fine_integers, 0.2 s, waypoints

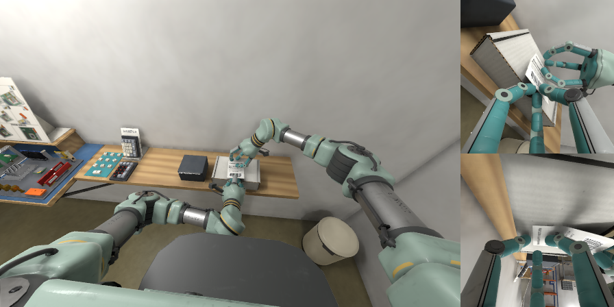R 598 28 85, 1 53 -85, -91 35 21, 26, tips 0 -21 147, 18 13 147, -17 10 147. L 490 23 84, 94 -2 -34, 34 -1 94, 7, tips 0 12 146, 10 -6 146, -9 -6 147. Base. Head 6 46. Camera 105 8 645, 69 7 -72, 10 -100 0
59823,2754,8513,-14980,23090,6608,2589,0,-2079,14705,1817,1299,14689,-1695,1005,14661,48968,2292,8363,14728,14466,10122,670,0,1199,14626,981,-552,14620,-907,-586,14651,0,0,0,979,8005

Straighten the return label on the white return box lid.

59864,2608,7857,-14978,23127,6564,3108,0,-2575,14837,2417,799,14889,-1714,1038,14682,48927,2265,8377,14727,14476,10128,973,0,1499,14626,1081,-652,14420,-1307,-786,14651,14,-16,-2,956,8005
